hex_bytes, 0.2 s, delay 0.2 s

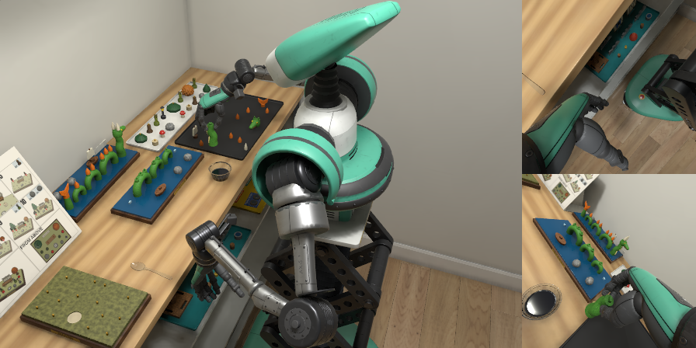R -159 902 1403, -6 100 0, -100 -6 -6, 15, tips 15 31 124, 24 61 126, 6 61 125, -10 42 56, -22 41 51. L -78 1062 846, 54 78 -31, 60 -61 -51, 96, tips 15 12 123, 21 -106 124, 4 -106 125, -13 -107 122, -28 -104 102. Base. Camera 1035, 1 62 79, 100 -1 0

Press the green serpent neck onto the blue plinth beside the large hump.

97AA0C79C7EB83862AFDA800800800800800800800800800800800800800800800800800800800800800000800800800800800800800800800800800800800800800800800800
